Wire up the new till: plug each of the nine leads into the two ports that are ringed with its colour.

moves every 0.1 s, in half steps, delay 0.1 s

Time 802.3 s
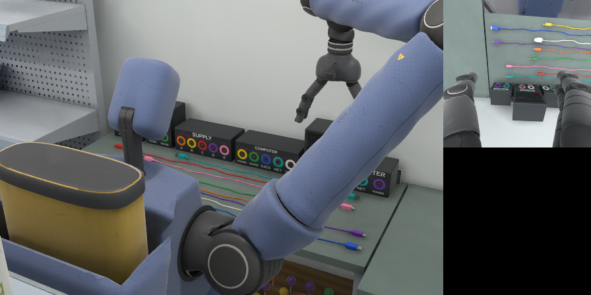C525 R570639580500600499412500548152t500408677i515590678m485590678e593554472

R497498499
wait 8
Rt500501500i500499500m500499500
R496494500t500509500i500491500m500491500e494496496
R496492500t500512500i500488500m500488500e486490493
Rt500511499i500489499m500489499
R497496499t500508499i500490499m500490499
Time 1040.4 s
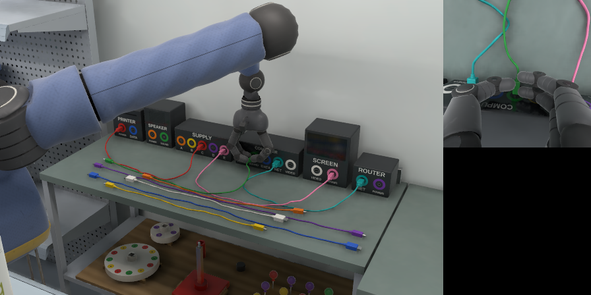C525 R517698641498600496409500541003t500485659i515509661m485512660e522570543

R504498512501500498500
R504498515
R504498515
R506498516503500500500
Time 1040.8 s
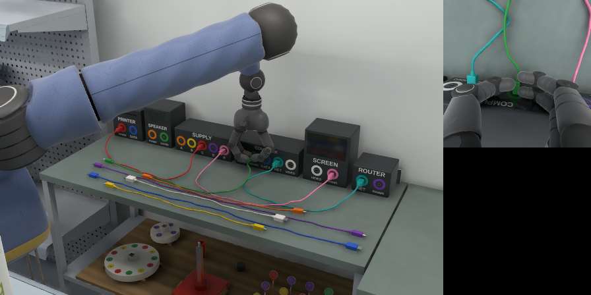C525 R518699642498600496409500541003t500485659i515509661m485512660e522571544

R507498517
hold
hold
R503498509t500521485i500483488m500481489
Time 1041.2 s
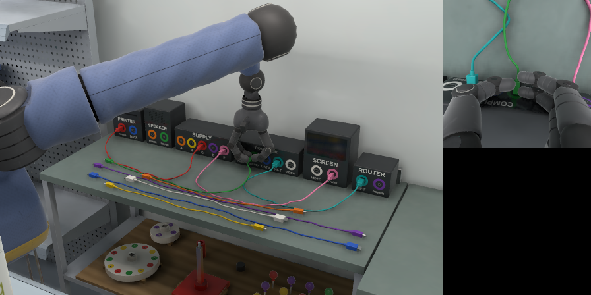C525 R518699643499600497409500541003t500485659i515510661m485512660e522571544

R500496503t500510492i500494494m500492494
R498498499t500496499i500507498m500505499
R497496498t500491501i500512500m500509500
R496492499t500490502i500513501m500510501
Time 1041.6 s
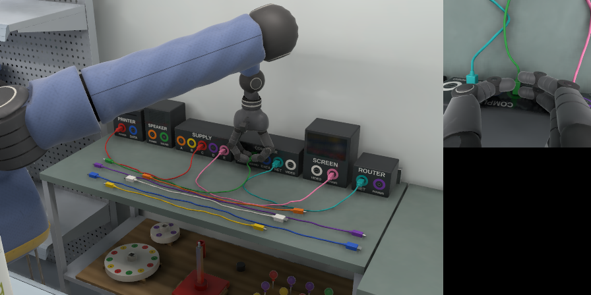C525 R518699643499600498409500541005t500485658i515511659m485513659e522571543

R494488498t500493500i500508501m500509501
R494480498t500498499i500502500m500506500
R495472497t500501499m500502500
R486456492500496500500m500499500e495474497
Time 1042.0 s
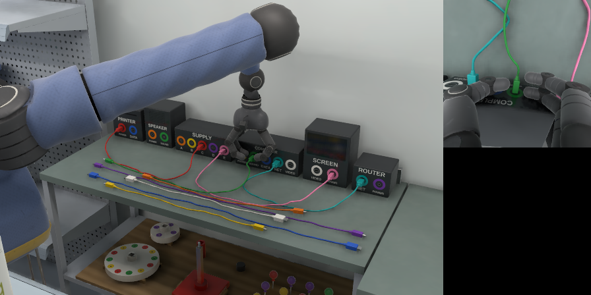C525 R518697643499600498409500541025t500475658i515522660m485524660e522570543

R472442488500490500500m500498500
R450438492500484500500m500498500
R429450497498480499500
R409470507498476499500
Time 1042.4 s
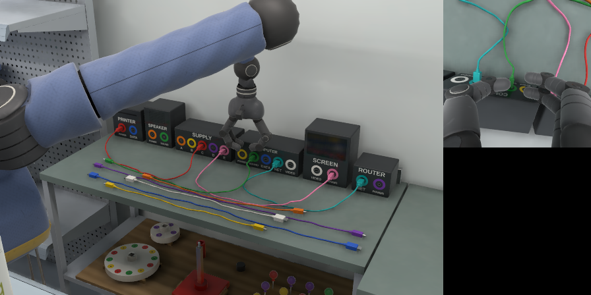C525 R512687641499600498406499535023t500477658i515522660m485523660e522563540

R397488518500472500500e479488537
R389498520500470500500e476492544
R389500520500470500500e476496549
R390498518500470500500e476496549
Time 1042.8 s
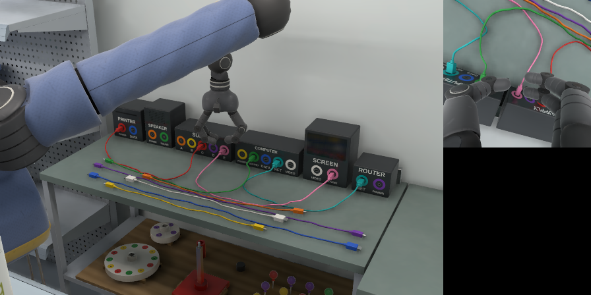C525 R492683644500600498401500516023t500477658i515522660m485522660e517558546

R389498520500470503500e472496551
R389498520500470503500e468496553
R389498520500470500500e466496556
R389496520500470500500e462496559
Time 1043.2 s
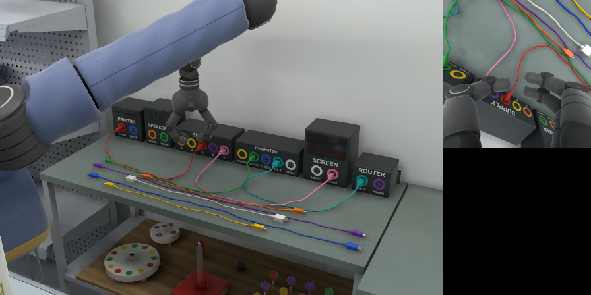C525 R469683648500600498400500494023t500477658i515522660m485522660e511556557

R389498520502472501500e460498557
R390500521502470501500e457500558
R391498519502470501500e453500560
R389498520500470500500e450500561
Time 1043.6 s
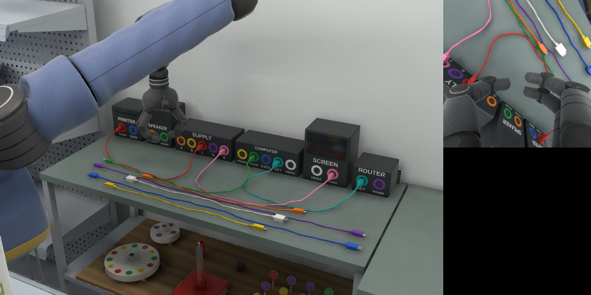C525 R446683652501600499404501472023t500477658i515522660m485522660e501554570

R389498520500470500500e448500561
R389504520500470503500e445506562
R393512518500470503500e444508559
R401534516502470501500
